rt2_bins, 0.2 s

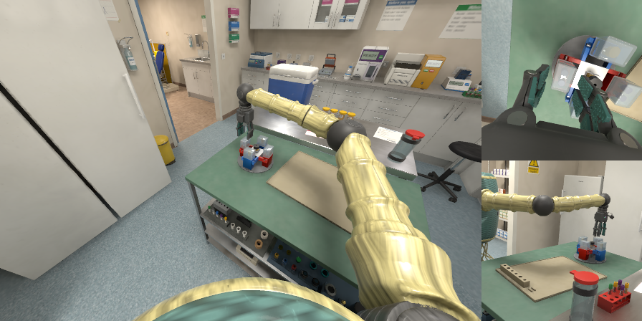R 930 -205 170, 0 -1 -100, -72 -69 1, 54. Base. Head -12 40. Camera 134 -18 650, 75 -15 -64, -20 -98 0

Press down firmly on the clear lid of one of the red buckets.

0 127 127 120 128 128 128 132 128 128 128 128 128
